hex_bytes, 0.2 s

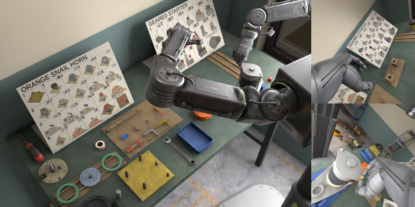R 362 983 1112, 2 100 1, -54 2 -84, 7, tips 15 25 90, 15 54 91, 5 36 62, -9 33 56, -18 32 50. L 66 892 1052, 0 100 0, 25 0 -97, 37, tips 13 -14 105, 20 -64 105, 6 -64 106, -8 -34 55, -18 -32 50. Base. Camera 1164, -1 74 67, 100 1 0

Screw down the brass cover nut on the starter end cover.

7FB8068048058017CFF408007E28097F781881C8007FC80F80280B7FF7FB80D7FF7FB8018018008008008BE800800800800800800800800800800800800800800800800800800
